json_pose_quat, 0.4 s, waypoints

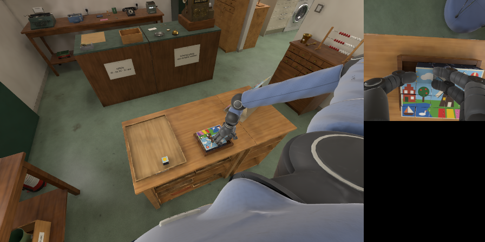R 484 -561 63, 1 0 -100, 11 99 0, 32, tips 0 -28 159, 15 27 160, -15 27 160. Base. Head -28 50. Camera 122 -46 960, 57 -30 -77, -47 -88 0
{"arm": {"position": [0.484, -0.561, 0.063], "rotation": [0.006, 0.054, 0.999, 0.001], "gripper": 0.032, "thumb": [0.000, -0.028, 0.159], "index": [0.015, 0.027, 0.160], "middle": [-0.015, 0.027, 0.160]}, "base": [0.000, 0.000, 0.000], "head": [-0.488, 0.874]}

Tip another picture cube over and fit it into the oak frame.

{"arm": {"position": [0.485, -0.560, 0.056], "rotation": [0.007, 0.054, 0.998, 0.002], "gripper": 0.017, "thumb": [0.000, -0.022, 0.156], "index": [0.015, 0.023, 0.159], "middle": [-0.015, 0.022, 0.159]}, "head": [-0.487, 0.874]}
